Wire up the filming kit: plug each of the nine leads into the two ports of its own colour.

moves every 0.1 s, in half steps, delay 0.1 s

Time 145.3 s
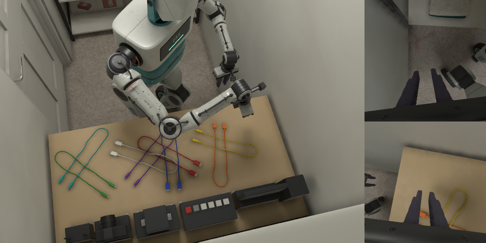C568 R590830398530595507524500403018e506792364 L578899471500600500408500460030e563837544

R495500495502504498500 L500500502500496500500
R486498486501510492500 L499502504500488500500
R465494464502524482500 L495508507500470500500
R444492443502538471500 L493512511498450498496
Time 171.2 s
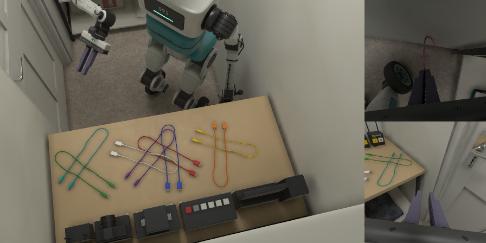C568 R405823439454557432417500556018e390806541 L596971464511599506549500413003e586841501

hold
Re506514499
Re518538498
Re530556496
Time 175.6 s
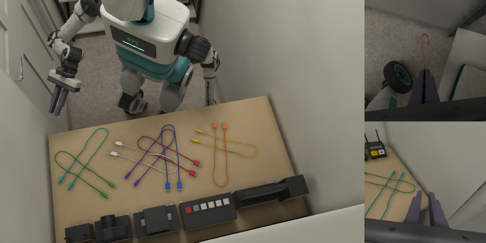C568 R384823387465557426409500542018e371831484 L569971441510599508562500422003e553842476

L500500502 B500500542
B500500549
L500500502500498500500 B501500556
B501500562
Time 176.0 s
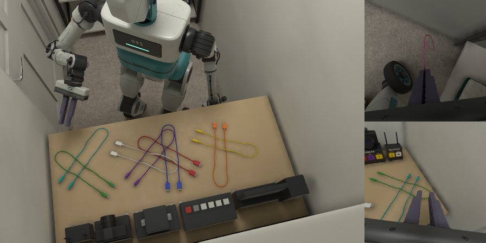C568 R399823373477557421404500529018e372831467 L574971454508599509573500432003e553841486

B500500567
R502500500 B500500572
R502500500 B500500575
B500500578
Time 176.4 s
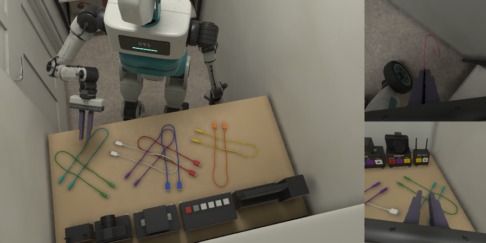C568 R424823357494557418400500507018e378831443 L577971474506599511587500450003e550841501

B500500580
B500500581
B500500581
B500500581
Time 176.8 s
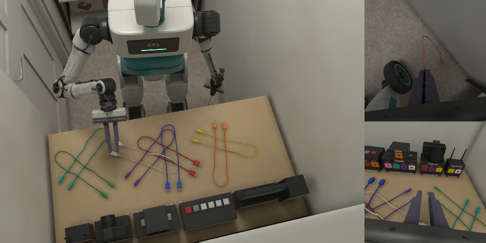C568 R456823346514557419402500483018e390831418 L576971497503599512596500473003e543841517

B500500579
B500500576
B500500573
B500500569
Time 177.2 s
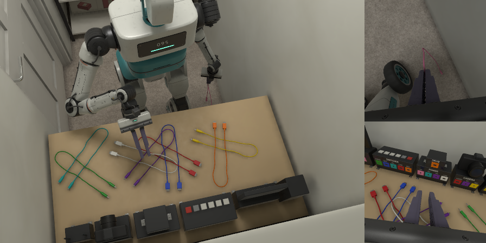C568 R489823344533557425408500460018e407831398 L569971518500599512600500496003e532841530

B500500564
B500500558
B500500551
B500500544
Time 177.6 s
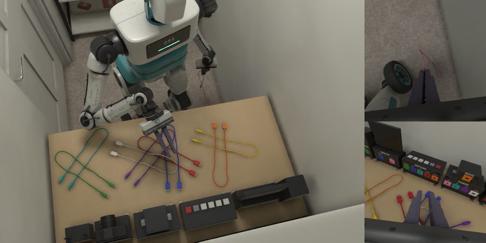C568 R513823347546557432417500444018e424831385 L561971533498599512599500514003e522841538

R498500500 B500500537
B500500530
B500500521
B500500513
